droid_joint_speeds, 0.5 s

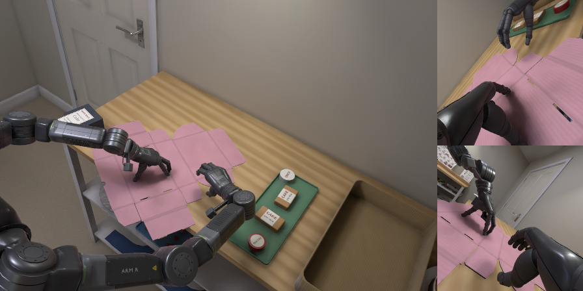R joints 56 31 -41 40 123 -70 -90, 617 -218 921, 21 54 -82, 30 76 58, 63, tips 15 8 125, 21 86 126, 4 86 126, -12 86 122, -28 88 109. L joints 65 17 -79 80 45 -55 34, 552 -26 874, 2 -1 -100, -83 55 -2, 96, tips 16 16 121, 24 -106 124, 8 -110 124, -10 -40 66, -21 -39 60. Torso joints 339. Base. Camera -52 -646 1893, 62 36 -70, 58 -81 9

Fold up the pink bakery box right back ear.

[0.00, 0.01, 0.00, 0.01, 0.00, 0.00, 0.01, 0.35, 0.000, 0.000, 0.000, 0.000, 0.000, 0.000, 0.000, 0.000, 0.000, 0.000, 0.000, 0.000, 0.000, 0.000, 0.000, -0.15, 0.53, 0.07, 0.90, -0.50, 0.00, 0.45, 0.00, -0.003, -0.008, 0.004, 0.000, 0.000, 0.000, -0.002, -0.011, 0.000, 0.000, 0.000, 0.000, 0.000, 0.000, 0.000, -0.001, 0.000, 0.000, 0.000]
